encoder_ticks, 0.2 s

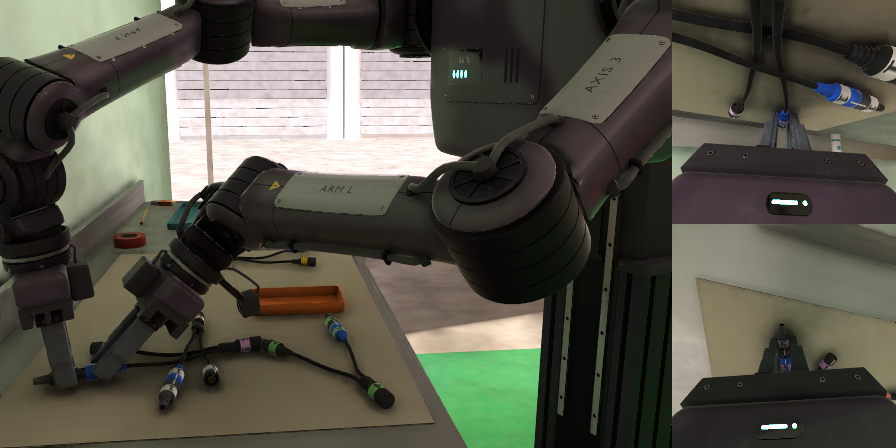R joints 90 6 -119 47 -72 24 137, 591 -112 840, -11 1 -99, -6 -100 0, 15. L joints 51 6 -81 83 -26 -73 104, 550 -110 842, 70 -5 -71, 6 100 0, 16. Torso joints 728. Base. Camera 620 575 1136, -44 -87 -22, -89 45 0
3067,2115,695,2578,1228,2317,3602,15,2630,2122,1121,2988,1753,1219,3234,16,728,0,0,2048

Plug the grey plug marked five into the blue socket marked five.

3066,2113,694,2577,1224,2321,3601,0,2632,2121,1119,2985,1755,1222,3234,0,728,0,0,2048
